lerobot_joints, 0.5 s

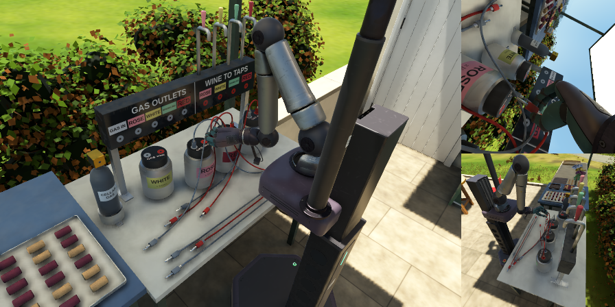R joints 0 44 2 147 -27 -87 -86, 452 88 285, 95 -15 -26, 16 99 1, 10, tips 16 33 124, 23 60 125, 6 55 125, -10 43 56, -22 42 51. Torso joints 770. Base. Camera -287 766 993, 53 -57 -62, -70 -71 5
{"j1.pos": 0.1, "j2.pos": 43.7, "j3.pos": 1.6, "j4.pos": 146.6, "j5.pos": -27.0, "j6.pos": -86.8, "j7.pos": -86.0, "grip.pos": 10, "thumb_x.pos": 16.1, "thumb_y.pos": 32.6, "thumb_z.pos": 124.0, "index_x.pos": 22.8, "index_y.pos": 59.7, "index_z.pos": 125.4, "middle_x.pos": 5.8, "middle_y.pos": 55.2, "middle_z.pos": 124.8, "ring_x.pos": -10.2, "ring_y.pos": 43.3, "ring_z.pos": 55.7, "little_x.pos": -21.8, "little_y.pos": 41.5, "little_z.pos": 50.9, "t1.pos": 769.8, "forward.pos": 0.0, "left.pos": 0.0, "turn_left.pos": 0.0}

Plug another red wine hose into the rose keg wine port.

{"j1.pos": 3.5, "j2.pos": 55.8, "j3.pos": -2.0, "j4.pos": 137.3, "j5.pos": -33.6, "j6.pos": -98.9, "j7.pos": -92.4, "grip.pos": 0, "thumb_x.pos": 18.3, "thumb_y.pos": 58.7, "thumb_z.pos": 113.7, "index_x.pos": 21.2, "index_y.pos": 46.1, "index_z.pos": 120.1, "middle_x.pos": 5.0, "middle_y.pos": 43.8, "middle_z.pos": 118.6, "ring_x.pos": -10.5, "ring_y.pos": 42.8, "ring_z.pos": 55.8, "little_x.pos": -21.2, "little_y.pos": 41.1, "little_z.pos": 51.3, "t1.pos": 770.6, "forward.pos": -0.1, "left.pos": 0.0, "turn_left.pos": 0.0}
